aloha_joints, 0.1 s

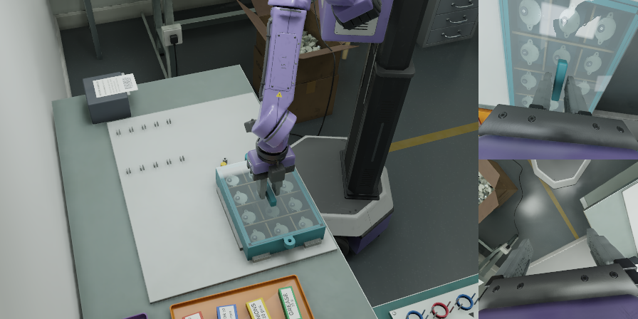R joints 156 28 54 127 -17 -79 90, 330 -75 273, 0 0 -100, 0 100 0, 94. L joints 147 27 -57 108 37 -41 39, 260 612 84, 0 0 -100, -93 -37 0, 25. Torso joints 719. Base. Camera 295 1407 1036, 3 -68 -73, -100 -5 1
[2.559, 0.476, -1.002, 1.885, 0.649, -0.712, 0.686, 0.26, 2.726, 0.492, 0.940, 2.208, -0.291, -1.383, 1.579, 1.00, 0.719, 0.000, 0.000, 0.000]

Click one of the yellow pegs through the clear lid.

[2.603, 0.404, -1.027, 1.940, 0.651, -0.745, 0.706, 0.26, 2.726, 0.494, 0.940, 2.209, -0.291, -1.382, 1.578, 1.00, 0.719, 0.000, 0.000, 0.000]
